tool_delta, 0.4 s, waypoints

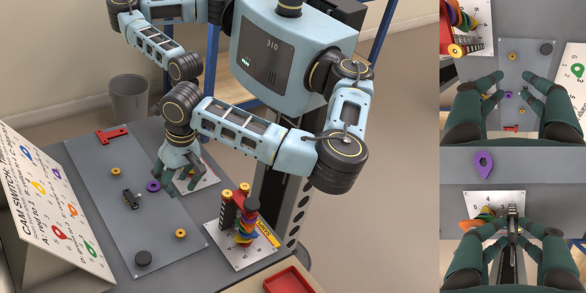R -33 784 938, 0 100 1, -53 -1 85, 15, tips 19 -16 131, 19 15 131, -19 15 131, -19 -16 131. L -29 712 685, -1 100 0, -83 0 -55, 28, tips 18 22 131, 19 -22 131, -19 -22 132, -19 22 131. Camera 887, 6 65 75, 100 -9 0

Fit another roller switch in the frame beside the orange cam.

R510495455500500500521t500489500i500510500m500510500r500489500 L500500500t500499500i500500500m500500500r500500500
